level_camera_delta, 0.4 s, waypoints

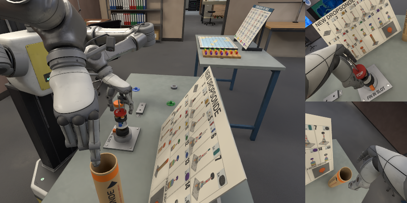R -119 254 267, 1 100 0, 32 0 -95, 48, tips 11 7 134, 16 95 135, 7 47 80, -11 43 71. L -132 412 619, -1 99 -13, -97 3 25, 45, tips 11 -7 134, 16 -89 136, 7 -47 78, -11 -44 69. Base. Camera 566, -1 52 86, 100 1 0

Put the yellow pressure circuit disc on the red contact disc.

R500500500500500500499t500500500i500500500m499500500r500500500 L526482535500506500489t501491500i500508500m500500502r500500501
